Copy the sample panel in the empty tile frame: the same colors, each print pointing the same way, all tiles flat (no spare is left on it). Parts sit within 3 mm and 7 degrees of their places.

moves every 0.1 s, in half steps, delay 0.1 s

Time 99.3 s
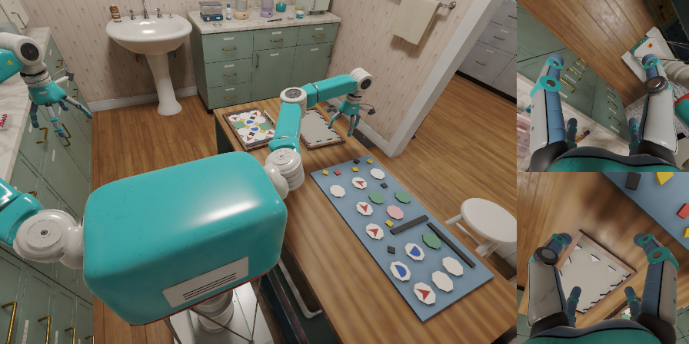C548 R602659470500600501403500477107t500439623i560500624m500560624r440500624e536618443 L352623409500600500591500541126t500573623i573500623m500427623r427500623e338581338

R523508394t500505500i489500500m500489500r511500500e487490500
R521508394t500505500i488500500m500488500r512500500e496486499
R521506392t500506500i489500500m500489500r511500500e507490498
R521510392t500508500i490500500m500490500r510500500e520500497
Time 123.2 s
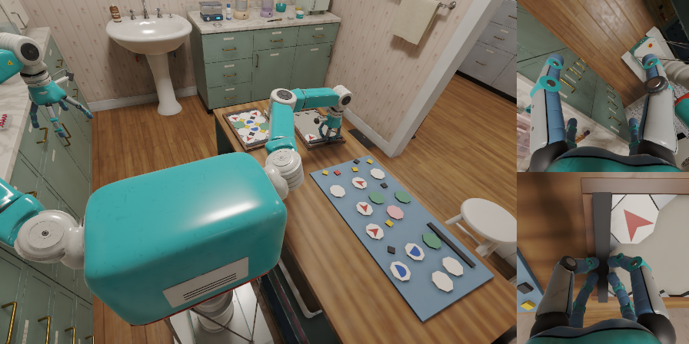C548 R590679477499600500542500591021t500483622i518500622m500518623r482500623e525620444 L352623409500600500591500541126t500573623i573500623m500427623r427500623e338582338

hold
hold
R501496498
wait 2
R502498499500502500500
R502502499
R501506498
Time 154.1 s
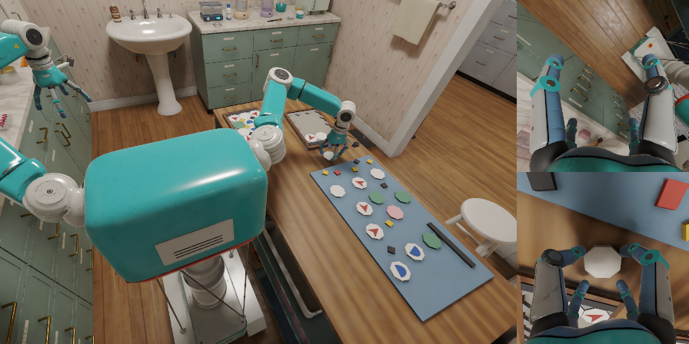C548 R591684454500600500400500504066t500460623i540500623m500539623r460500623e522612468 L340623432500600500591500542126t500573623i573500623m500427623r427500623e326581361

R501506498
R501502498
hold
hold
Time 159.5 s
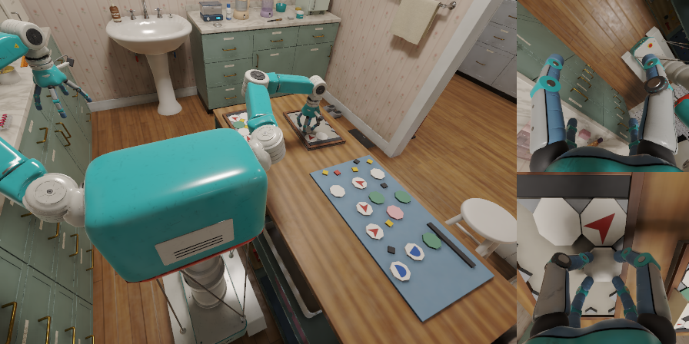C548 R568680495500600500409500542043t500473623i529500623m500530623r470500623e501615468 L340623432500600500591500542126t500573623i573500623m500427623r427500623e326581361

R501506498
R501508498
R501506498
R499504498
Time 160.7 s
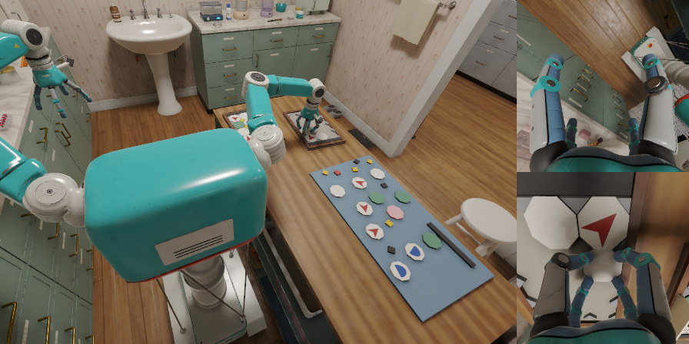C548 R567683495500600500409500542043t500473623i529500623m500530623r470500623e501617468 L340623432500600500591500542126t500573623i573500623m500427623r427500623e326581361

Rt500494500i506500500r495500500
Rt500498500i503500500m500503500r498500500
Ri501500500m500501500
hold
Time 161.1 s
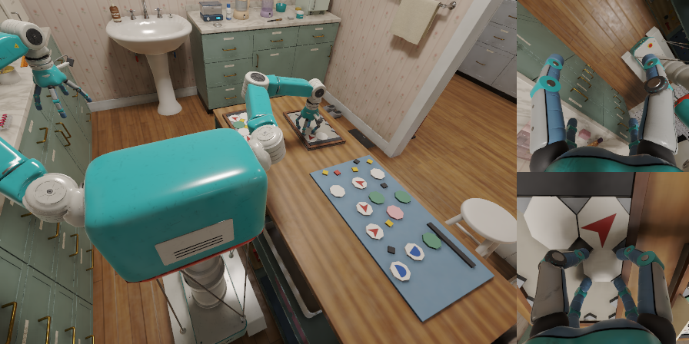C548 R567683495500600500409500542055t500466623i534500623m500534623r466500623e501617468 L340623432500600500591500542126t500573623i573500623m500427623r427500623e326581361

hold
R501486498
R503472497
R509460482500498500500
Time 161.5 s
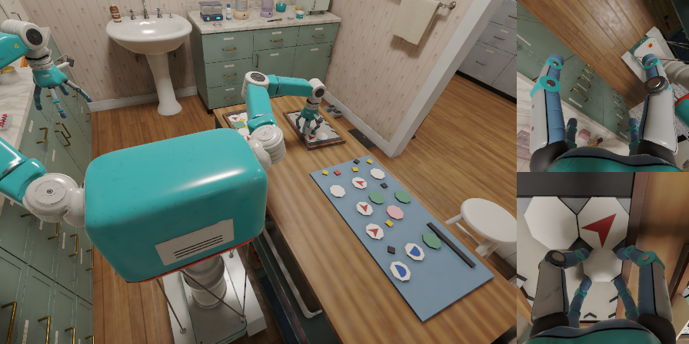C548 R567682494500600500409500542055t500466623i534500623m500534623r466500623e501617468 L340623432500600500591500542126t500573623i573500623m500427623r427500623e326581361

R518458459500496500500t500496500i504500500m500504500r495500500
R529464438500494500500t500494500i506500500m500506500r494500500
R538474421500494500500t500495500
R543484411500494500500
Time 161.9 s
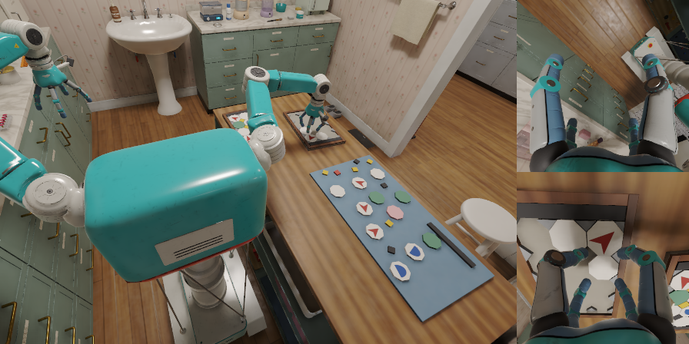C548 R571674486500600500408500539060t500463623i536500623m500536623r463500623e501611467 L340623432500600500591500542126t500573623i573500623m500427623r427500623e326581361

R545494405500494500500
R545498403500494500500
R545498405500494500500
R545496405500494500500
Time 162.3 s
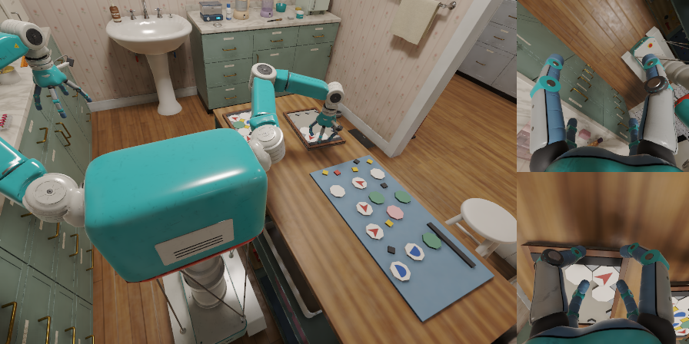C548 R581673466500600500406500535065t500461623i540500623m500540623r460500623e508609467 L340623432500600500591500542126t500573623i573500623m500427623r427500623e326581361

R545498405500494500500e562484495
R545498405500494500500e571488492
R545498405500492500500
R547498405498492499500
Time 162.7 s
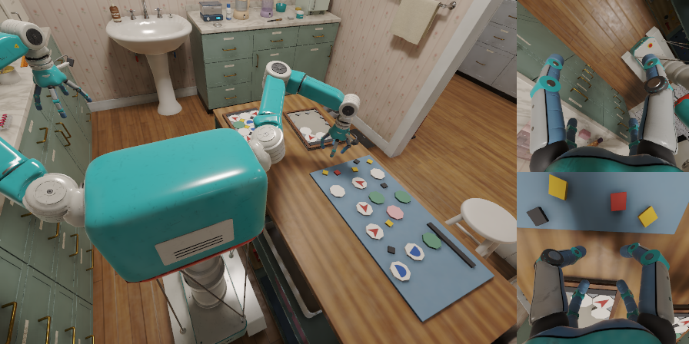C548 R590672445500600501405500531066t500461623i540500623m500540623r460500623e522606467 L340623432500600500591500542126t500573623i573500623m500427623r427500623e326581361

R547498405498494499500
R545496405500494500500
R545498403500494500500
R545498405500494500500
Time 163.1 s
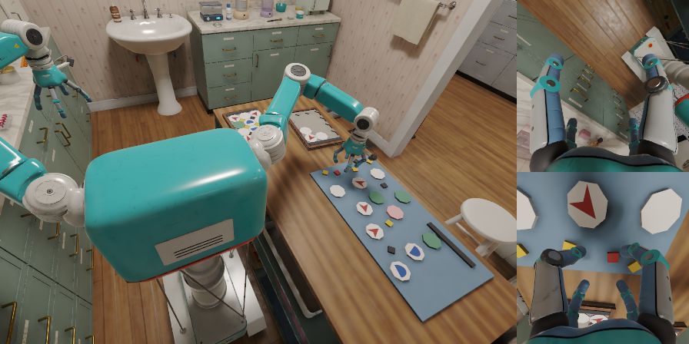C548 R600672424500600500403500526066t500461623i540500623m500540623r460500623e539605462 L340623432500600500591500542126t500573623i573500623m500427623r427500623e326581361

R545498405500494500500
R547498405500494500500
R547498405498494499500
R545498405498494499500
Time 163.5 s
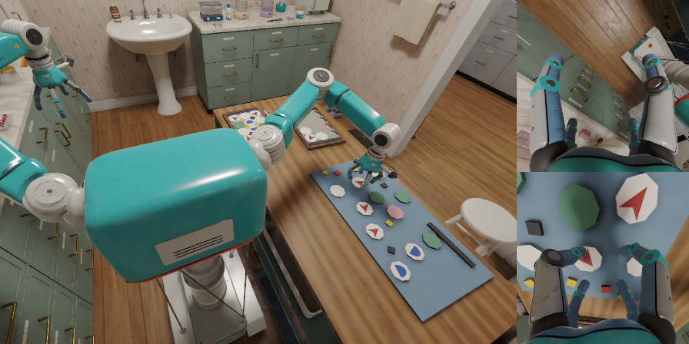C548 R610672403500600500402500521066t500461623i540500623m500540623r460500623e558604451 L340623432501600500591500542126t500573623i573500623m500427623r427500623e326581361

R545498405500494500500
R545498405500494500500
R545498405500494500500
R545498405500494500500
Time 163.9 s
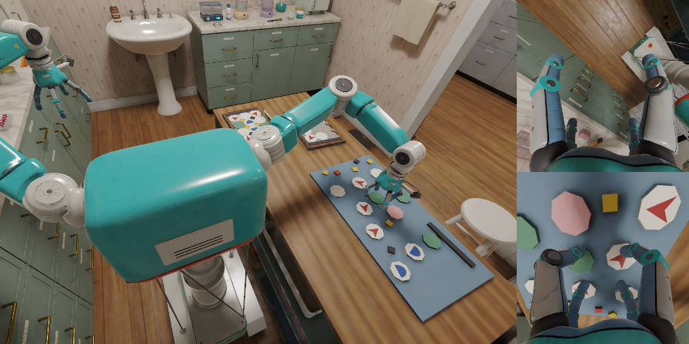C548 R620672382500600500401500516066t500461623i540500623m500540623r460500623e574602435 L340623432500600500591500542126t500573623i573500623m500427623r427500623e326581361

R545498405501494498500
R545498405501494498500
R544500407498494499500
R542510412498494499500
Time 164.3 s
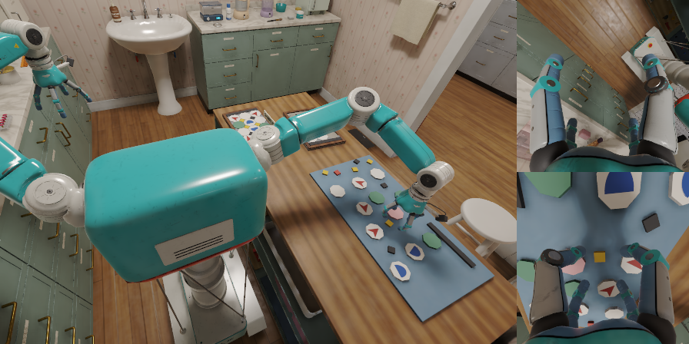C548 R629672360500600500401500512066t500461623i540500623m500540623r460500623e584601414 L340623432500600500591500542126t500573623i573500623m500427623r427500623e326581361

R538522421500492500500
R529526436500494500500
R522522452501496498500
R515514469501496498500
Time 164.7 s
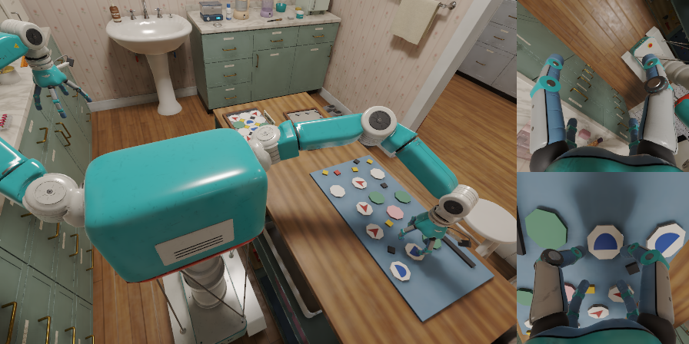C548 R637677343499600500400499507066t500461623i540500623m500540623r460500623e589603393 L340623432500600500591500542126t500573623i573500623m500427623r427500623e326581361

R509508484
R504502493
R501498498
hold
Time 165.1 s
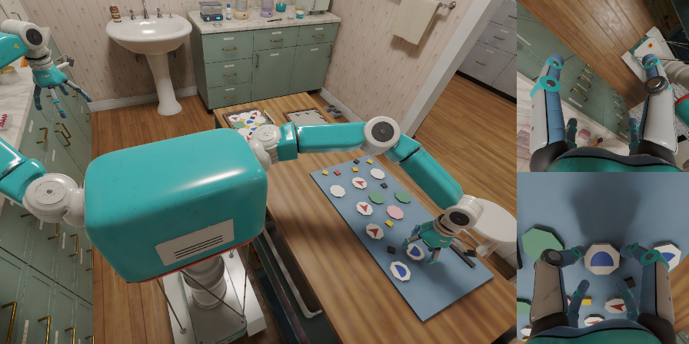C548 R640679339500600500400500505066t500461623i540500623m500540623r460500623e589605387 L340623432500600500591500542126t500573623i573500623m500427623r427500623e326581361

R500498500
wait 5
R499498502
hold
hold
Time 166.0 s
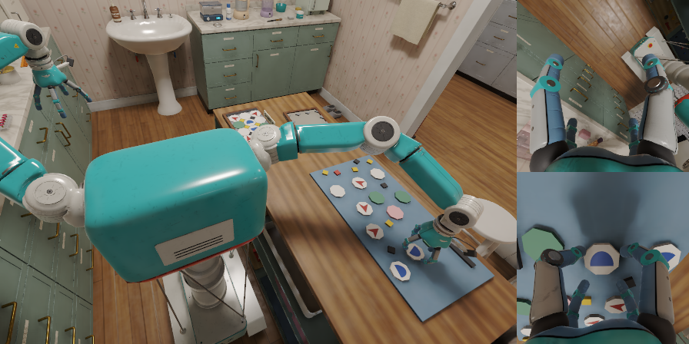C548 R639679339500600500400500505066t500461623i540500623m500540623r460500623e589605387 L340623432500600500591500542126t500573623i573500623m500427623r427500623e326581361

hold
R502506499
R504514501
R502518501500498500500
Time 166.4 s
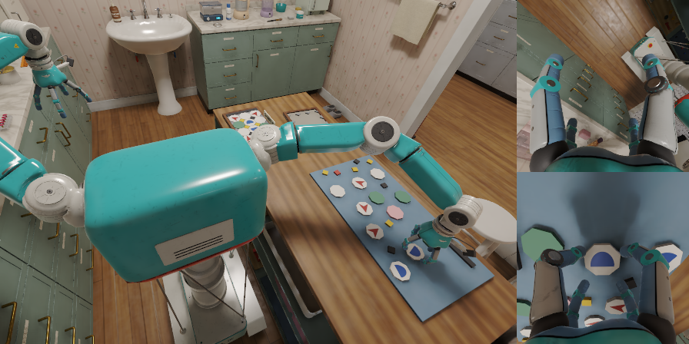C548 R640680339500600500400500505066t500461623i540500623m500540623r460500623e589605387 L340623432500600500591500542126t500573623i573500623m500427623r427500623e326581361

R500518500
R500512500
R501506498
hold
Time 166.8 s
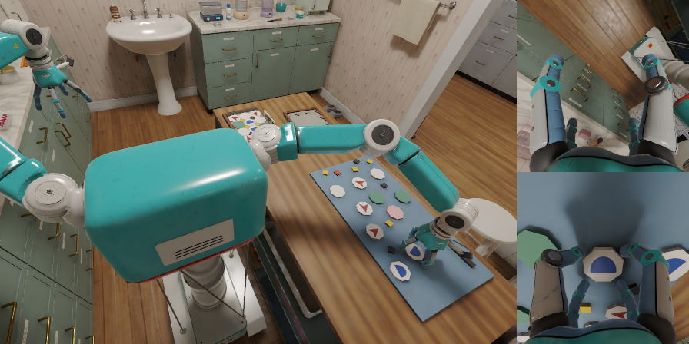C548 R640684339500600500400500504066t500461623i540500623m500540623r460500623e589607386 L340623432500600500591500542126t500573623i573500623m500427623r427500623e326581361

R500500500
Rt500504500i496500500m500496500r504500500
Rt500512500i488500500m500488500r512500500
Rm500488500
Rt500511500i488500500m500488500r512500500
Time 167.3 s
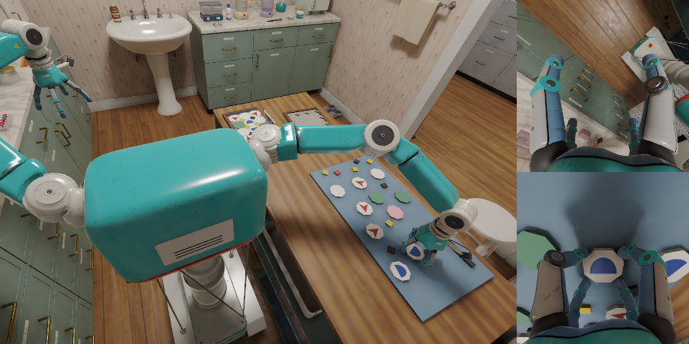C548 R640684339500600500400500504054t500467623i534500623m500534623r466500623e589607386 L340623432500600500591500542126t500573623i573500623m500427623r427500623e326581361

Rt500504498i493500498m500492497r506500498
hold
Rt500507497i489500496m500488496r511500496
Rt500507499i489500497m500489497r511500497
Rt500508499i487500497m500487497r512500497
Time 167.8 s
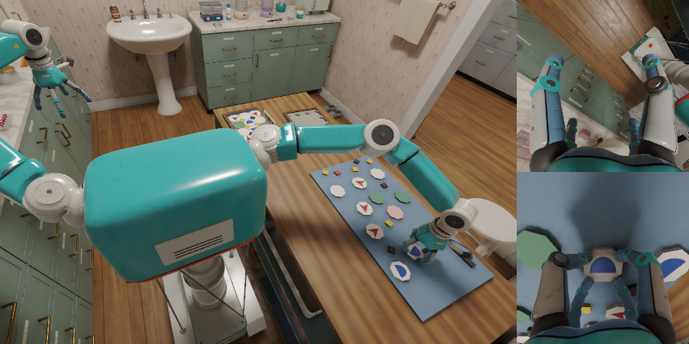C548 R640684339500600500400500504044t500472622i530500623m500530623r470500622e589607386 L340623432500600500591500542126t500573623i573500623m500427623r427500623e326581361

Rt500508498i486500496m500486496r514500496
Rt500509497i485500495m500484495r515500495
Rt500510496i483500494m500483494r516500494
Rt500511496i482500494m500482494r518500494
Rt500512496i481500493m500480493r519500493
Rt500513495i479500492m500479492r520500492
R500502500t500514494i478500491m500478491r522500491
R500492500t500515494i477500491m500477491r523500491
R499478504t500516494i475500490m500475490r524500490
R493464517500502500500t500517493i474500489m500474489r525500489
R485456537499504502500i473500488m500473488r527500488
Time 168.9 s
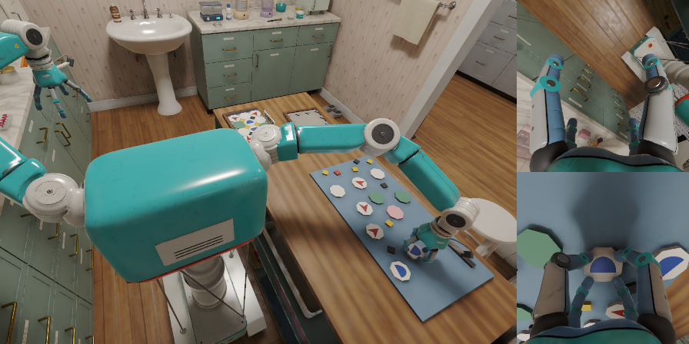C548 R640682339500600500400500504043t500473623i530500623m500530623r471500623e589606387 L340623432500600500591500542126t500573623i573500623m500427623r427500623e326581361

R478456562499506502500t500518492i472500487m500472487r528500487
R470460581500506500500t500519491i471500486m500471486r529500486
R465472592500506500500t500520491i470500485m500469485r530500485
R463484598500508500500t500521490i469500484m500468484r531500484
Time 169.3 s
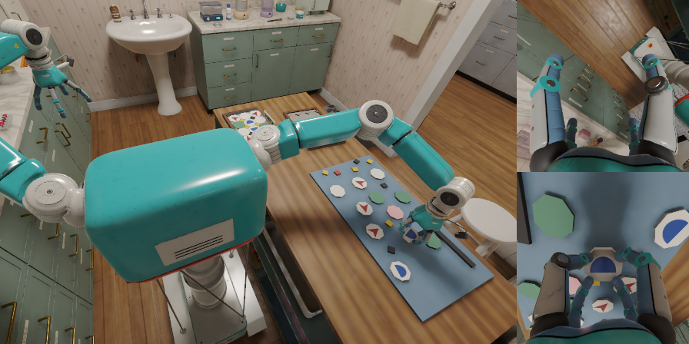C548 R635673352500600500400500508043t500473623i530500623m500529623r471500623e587601404 L340623432500600500591500542126t500573623i573500623m500427623r427500623e326581361

R465492596500508500500t500522490i467500483m500467483r532500484
R465496596500506500500e460512594
R463498598501506502500
R463498598501506502500
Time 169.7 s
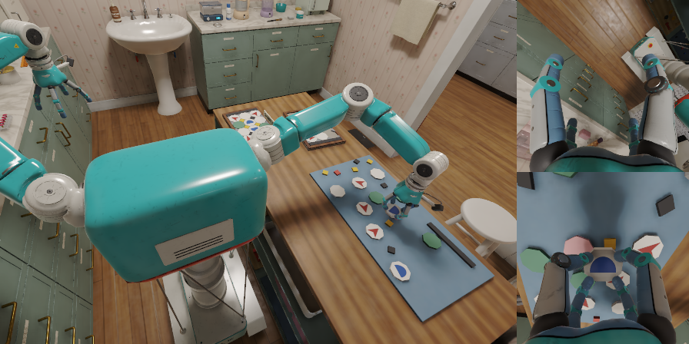C548 R627671374501600500401501513043t500473623i530500623m500529623r471500623e579602427 L340623432500600500591500542126t500573623i573500623m500427623r427500623e326581361

R465498598500506500500
R464496596500506500500
R464496596500506500500
R465498596502508501500
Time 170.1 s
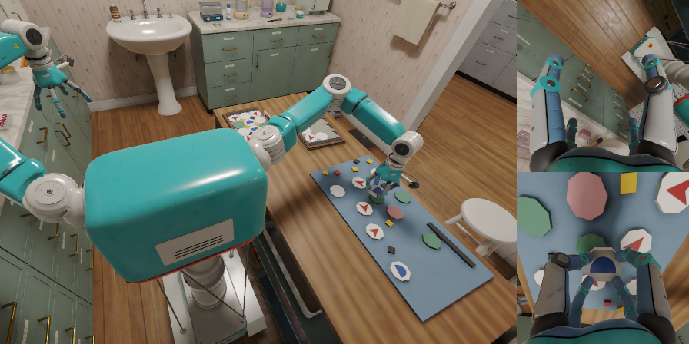C548 R619671396500600500402500518043t500473623i530500623m500529623r471500623e566604444 L340623432500600500591500542126t500573623i573500623m500427623r427500623e326581361

R465498596502508501500
R465498598499506502500
R463496598499506502500
R464498596500506500500
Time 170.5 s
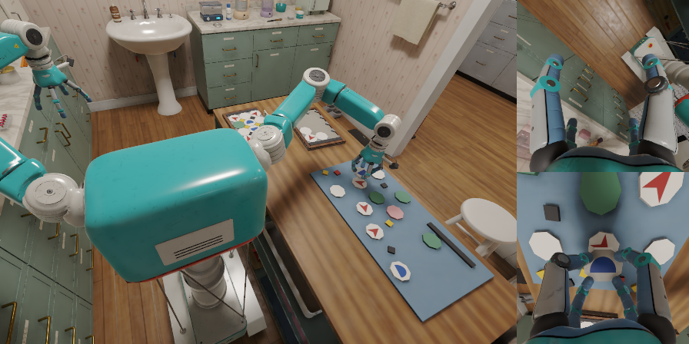C548 R612671418500600500403500523043t500473623i530500623m500529623r471500623e551605457 L340623432500600500591500542126t500573623i573500623m500427623r427500623e326581361

R466498594500506500500e430510532
R465498596502506501500e434512526
R465496596502506501500
R464496596500506500500
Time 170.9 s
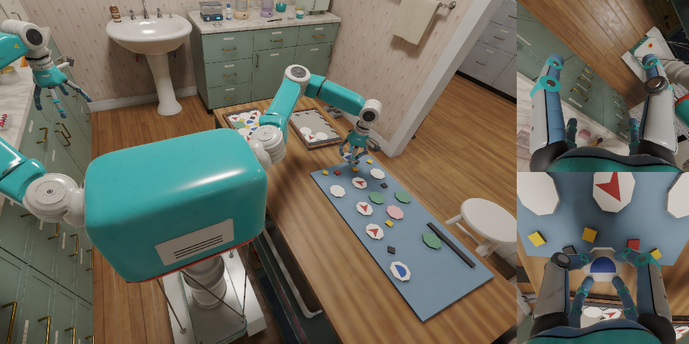C548 R604671439500600500404500528043t500473623i530500623m500529623r471500623e536607464 L340623432500600500591500542126t500573623i573500623m500427623r427500623e326581361

R464498596500506500500
R465498596500506500500
R465498596500506500500
R464498596502508501500
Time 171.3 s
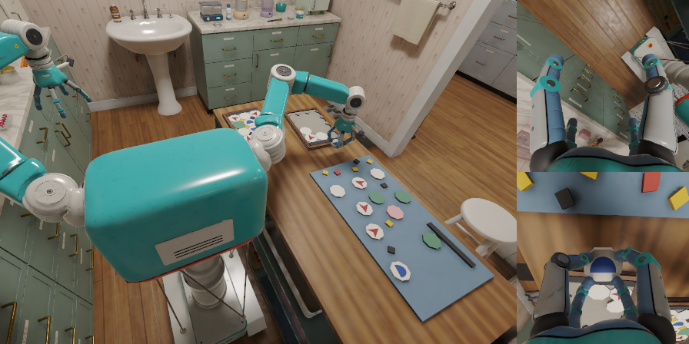C548 R596671461500600499405500532043t500473623i530500623m500529623r471500623e524609467 L340623432500600500591500542126t500573623i573500623m500427623r427500623e326581361

R464500596502508501500
R466504594500506500500
R469516591500506500500
R470528581502506501500
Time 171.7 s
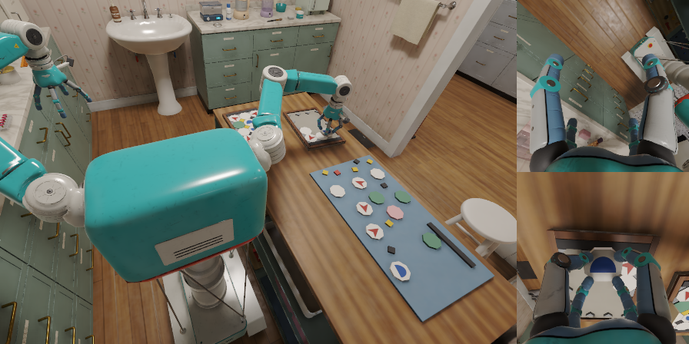C548 R588671483500600499407500537043t500473623i530500623m500529623r471500623e517611468 L340623432500600500591500542126t500573623i573500623m500427623r427500623e326581361

R475528564502506501500
R482522547500506500500
R489514530
R495506515
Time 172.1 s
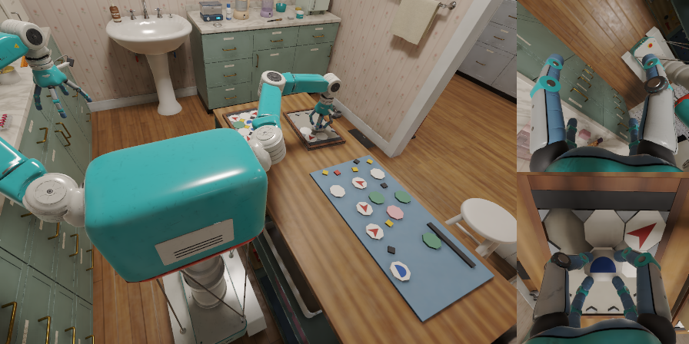C548 R582677498499600499409500542043t500473623i530500623m500529623r471500623e517616468 L340623432500600500591500542126t500573623i573500623m500427623r427500623e326581361

hold
hold
R502498499
hold
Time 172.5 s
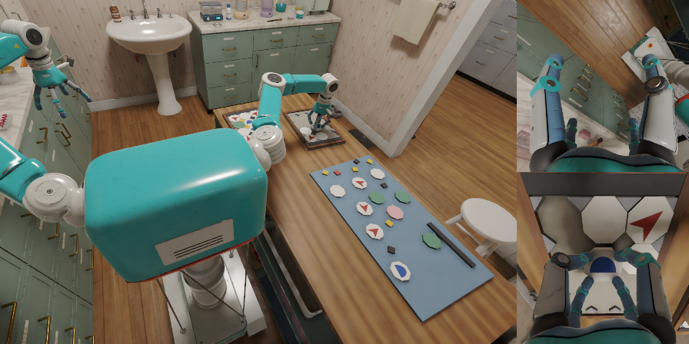C548 R582679500499600499409500542043t500473623i530500623m500529623r471500623e517617468 L340623432500600500591500542126t500573623i573500623m500427623r427500623e326581361

hold
hold
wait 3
R499496498
hold
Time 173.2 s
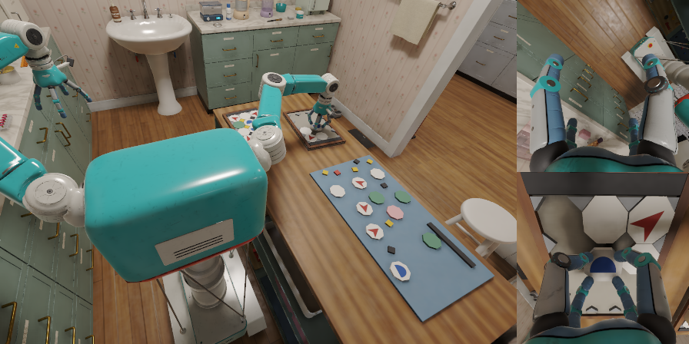C548 R582679500499600500409500542043t500473623i530500623m500529623r471500623e517617468 L340623432500600500591500542126t500573623i573500623m500427623r427500623e326581361

R501496498
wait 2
R501498498500502500500
R501502496
R499506496
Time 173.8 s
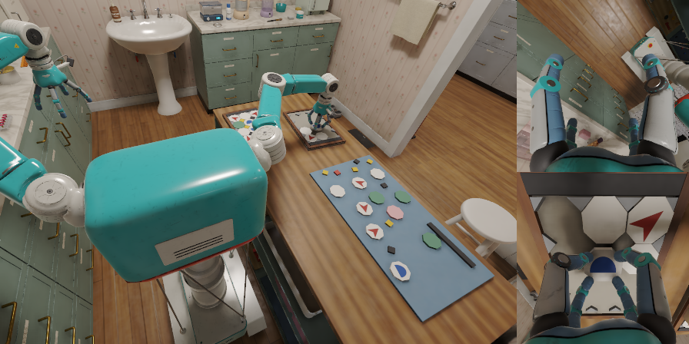C548 R582679500499600500409500542043t500473623i530500623m500529623r471500623e517617468 L340623432500600500591500542126t500573623i573500623m500427623r427500623e326581361

R499508498
R500508500
R502506499
R501506496
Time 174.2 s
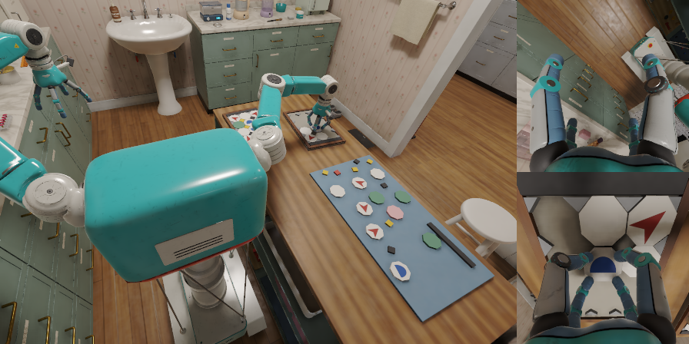C548 R581681500499600500410500543043t500473623i530500623m500529623r471500623e517619468 L340623432500600500591500542126t500573623i573500623m500427623r427500623e326581361

R499506496
hold
hold
hold
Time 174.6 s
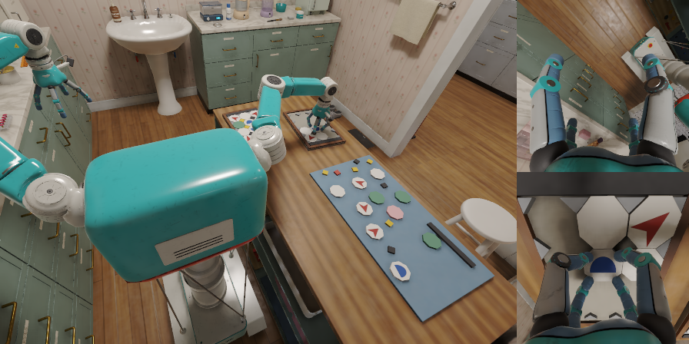C548 R581682500499600499410500543043t500473623i530500623m500529623r471500623e516619469 L340623432500600500591500542126t500573623i573500623m500427623r427500623e326581361

Rt500520491i470500485m500470485r530500485
Rt500510496i482500493m500482493r517500493
R501498498t500498500i498500499m500498499r502500499
Rt500494500i504500500m500504500r496500500
Rt500492500i505500500m500505500r495500500
Rm500506500r494500500
Rt500498500i502500500m500503500r497500500
Rm500501500r499500500
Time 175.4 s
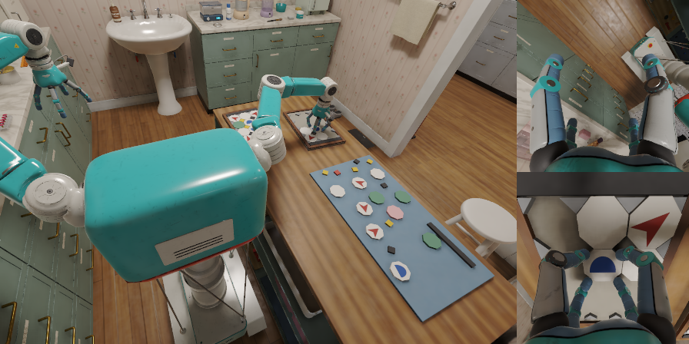C548 R581683500499600500410500543054t500466623i533500623m500533623r467500623e516619469 L340623432500600500591500542126t500573623i573500623m500427623r427500623e326581361

hold
hold
R500486500
R503472497
R512460481502506499500
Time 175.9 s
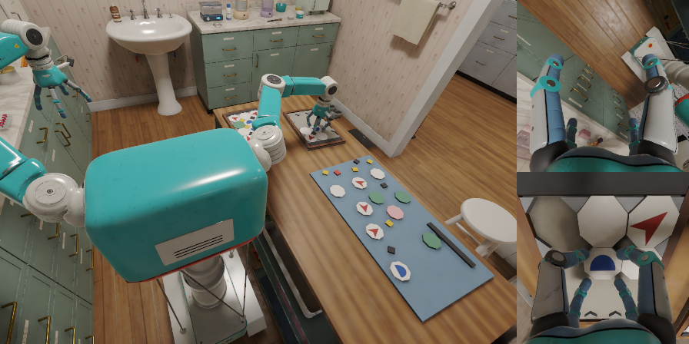C548 R581681500499600500410500543055t500466623i534500623m500534623r466500623e516619469 L340623432500600500591500542126t500573623i573500623m500427623r427500623e326581361

R526458462502512499500t500503500i496500500m500496500r504500500
R540464441500516500500t500511500i488500500m500488500r512500500
R552476423500518500500m500488500
R559486413500520500500t500502500i496500499m500496499r504500499
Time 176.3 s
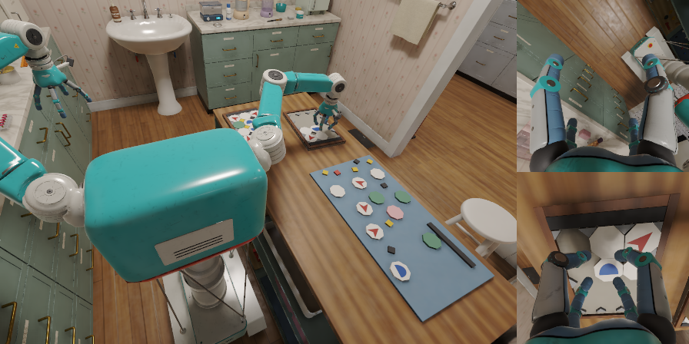C548 R588673490500600500414500551043t500472623i528500623m500529623r471500623e518614468 L340623432500600500591500542126t500573623i573500623m500427623r427500623e326581361

R560494409500520500500t500509496i485500494m500485494r515500494
R561496407500520500500t500502500i496500499m500496499r503500499
R562498410500518500500t500511497i485500495m500485495r514500495
R563498408500518500500t500514494i480500490m500480490r519500491
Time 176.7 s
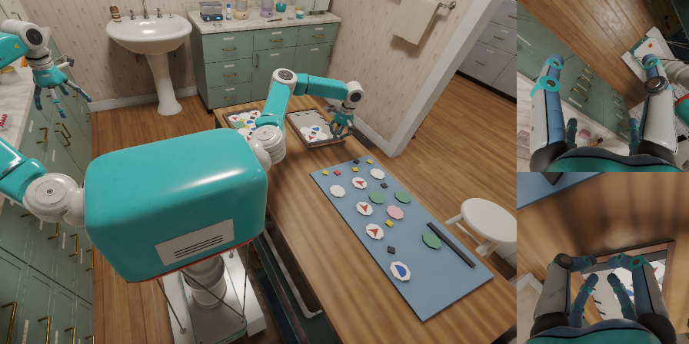C548 R601672470500600501423500564026t500479621i518500621m500518621r481500620e527612467 L340623432500600500591500542126t500573623i573500623m500427623r427500623e326581361

R563498408500520500500t500499500i501500501m500501501r498500501
R561498407500520500500t500494503i511500505m500510505r491500505
R561498407500520500500
R562498410500520500500
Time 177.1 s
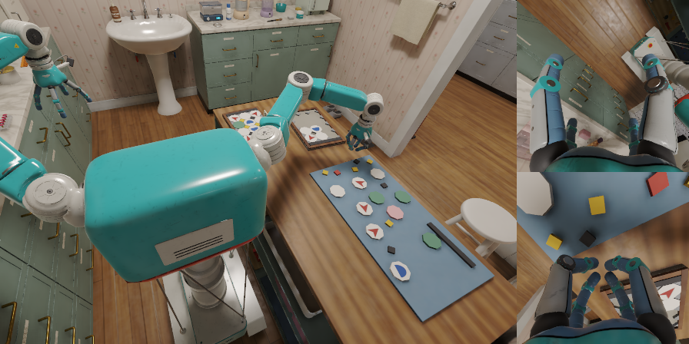C548 R614672450500600501433499574022t500481621i516500621m500516621r483500621e541612463 L340623432500600500591500542126t500573623i573500623m500427623r427500623e326581361

R563498408498520499500
R561496407498518499500
R560500409500518500500
R558512415500520500500
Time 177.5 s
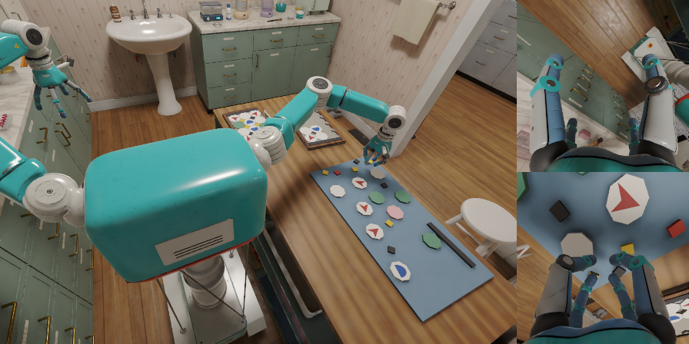C548 R628672429500600500445500583029t500479623i522500623m500521623r479500623e557612454 L340623432500600500591500542126t500573623i573500623m500427623r427500623e326581361

R554522422500520500500
R541524439500518500500
R530520455500514500500
R519514472500510500500
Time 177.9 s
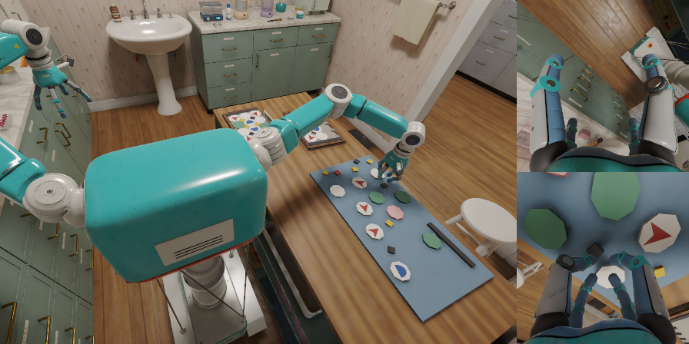C548 R638677414500600501457499590029t500479623i522500623m500521623r479500623e571612442 L340623432500600500591500542126t500573623i573500623m500427623r427500623e326581361

R511508484499506498500
R504504493499504498500
R501500496500502500500
hold
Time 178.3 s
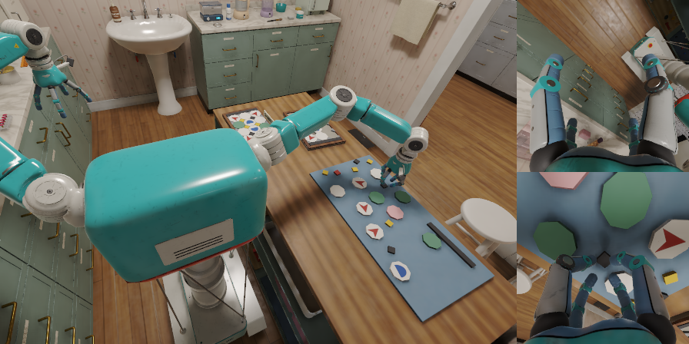C548 R640679411500600500461500592029t500479623i522500623m500521623r479500623e574612438 L340623432500600500591500542126t500573623i573500623m500427623r427500623e326581361

hold
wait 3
R500498500
hold
hold
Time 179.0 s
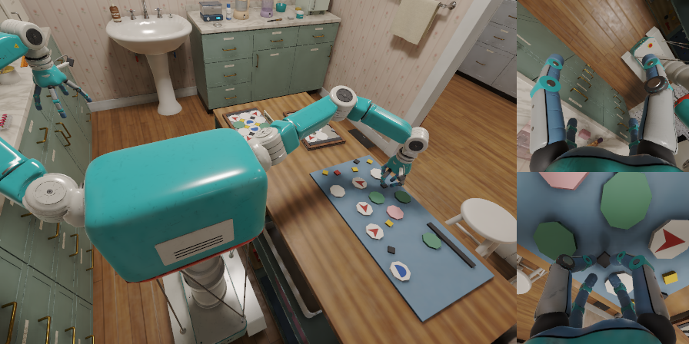C548 R640679411500600500461500592029t500479623i522500623m500521623r479500623e574611438 L340623432500600500591500542126t500573623i573500623m500427623r427500623e326581361

hold
R496506501500498500500
R492512500
R494516500500498500500
R498516499t500503500i496500500m500496500r504500500
